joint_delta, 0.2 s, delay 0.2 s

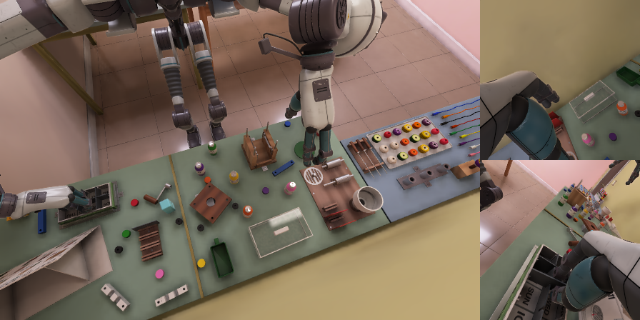R joints 108 77 -84 92 129 -70 -89, 652 -454 44, 7 10 -99, -1 99 10, 0, tips 24 46 154, 33 67 155, 7 68 153. L joints 110 55 -51 118 63 -97 52, 723 239 301, 0 0 -100, -100 0 0, 119, tips 22 14 152, 30 -130 154, 6 -130 154. Torso joints 293. Base. Camera 957 13 767, -41 12 -91, 27 96 0

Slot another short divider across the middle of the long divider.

R499499499501499500500519t498494499i498513498m499514502 B500500500
